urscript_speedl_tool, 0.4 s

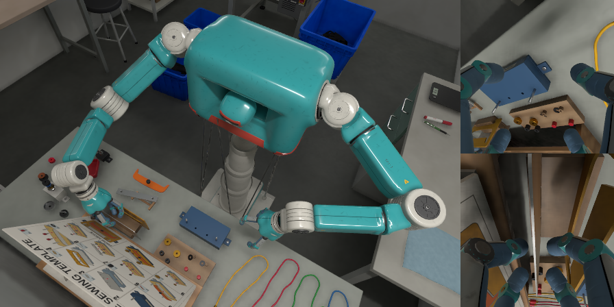R -314 902 325, 35 91 -24, 92 -27 29, 27, tips 0 -20 123, 21 0 123, 0 21 123, -21 0 123. L 142 854 280, -38 91 14, 86 41 -32, 79, tips 0 46 124, 46 0 123, 0 -46 123, -46 0 123. Base. Camera 1855, 6 83 55, 100 -8 0

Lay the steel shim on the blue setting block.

speedl(in_tool([0.000, 0.001, 0.001, 0.00, 0.00, 0.00]), a=5) # right
rq_move(229) # right
set_thumb([0.000, 0.016, 0.000]) # right
set_index([-0.014, 0.000, 0.000]) # right
set_middle([0.000, -0.014, 0.000]) # right
set_ring([0.014, 0.000, 0.000]) # right
speedl(in_tool([0.000, 0.000, 0.000, 0.00, 0.00, 0.00]), a=5) # left
rq_move(94) # left
set_thumb([0.000, 0.000, 0.000]) # left
set_index([0.000, 0.000, 0.000]) # left
set_middle([0.000, 0.000, 0.000]) # left
set_ring([0.000, 0.000, 0.000]) # left
set_base([0.000, 0.000, 0.000])
